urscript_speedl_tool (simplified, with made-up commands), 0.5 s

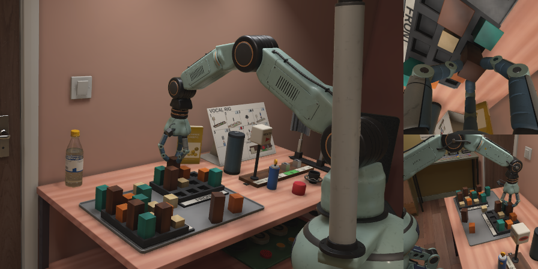R -40 534 1513, -2 100 0, -69 -1 72, 32, tips 0 -22 145, 23 12 146, -22 12 146. Base. Camera 646, 3 28 96, 99 -11 0

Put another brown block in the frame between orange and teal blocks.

speedl(in_tool([0.000, -0.002, 0.019, 0.00, 0.00, 0.00]), a=5)
rq_move(224)
set_thumb([0.000, 0.000, 0.000])
set_index([0.000, 0.000, 0.000])
set_middle([0.000, 0.000, 0.000])
set_base([0.000, 0.000, 0.000])
